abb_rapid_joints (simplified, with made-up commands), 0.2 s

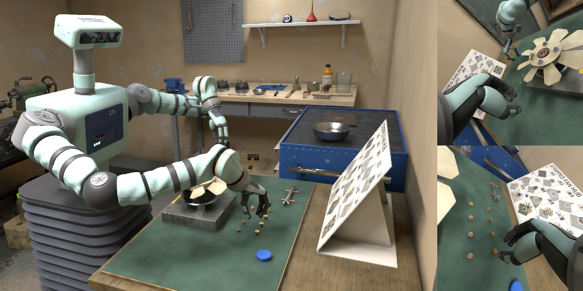R joints 70 33 -48 71 87 -73 19, 629 -66 80, -1 0 -100, 71 70 -1, 19, tips 13 23 104, 20 54 105, 5 55 105. L joints 51 62 -22 130 103 -103 64, 432 173 194, 0 0 -100, -82 57 0, 16, tips 12 -25 104, 20 -53 105, 6 -54 105. Torso joints 246. Base. Camera 885 -912 583, -37 87 -32, 93 37 -4
T_ROB_R: MoveAbsJ [70.4,33.3,-47.7,70.9,86.8,-72.9,19.3], v10, fine, tool0;
T_ROB_R: g_MoveTo 18.5;
T_ROB_R: Set_thumb [13.0,23.4,104.4];
T_ROB_R: Set_index [20.0,54.1,105.0];
T_ROB_R: Set_middle [5.2,54.9,105.0];
T_ROB_L: MoveAbsJ [51.5,62.2,-21.9,130.5,103.1,-103.5,63.7], v10, fine, tool0;
T_ROB_L: g_MoveTo 16.2;
T_ROB_L: Set_thumb [12.2,-24.7,104.4];
T_ROB_L: Set_index [20.2,-53.2,105.3];
T_ROB_L: Set_middle [5.5,-53.6,105.4];
Set_torso [245.6];
Set_base [0.0,0.0,0.0];

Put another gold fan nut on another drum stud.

T_ROB_R: MoveAbsJ [69.3,31.2,-47.9,67.6,84.5,-69.7,15.9], v150, fine, tool0;
T_ROB_R: g_MoveTo 19.1;
T_ROB_R: Set_thumb [12.7,22.8,104.7];
T_ROB_R: Set_index [20.0,54.8,105.5];
T_ROB_R: Set_middle [5.2,54.7,104.9];
T_ROB_L: MoveAbsJ [51.5,62.4,-22.0,130.8,103.2,-103.5,64.0], v10, fine, tool0;
T_ROB_L: Set_thumb [12.2,-24.6,104.4];
T_ROB_L: Set_index [20.3,-53.4,105.4];
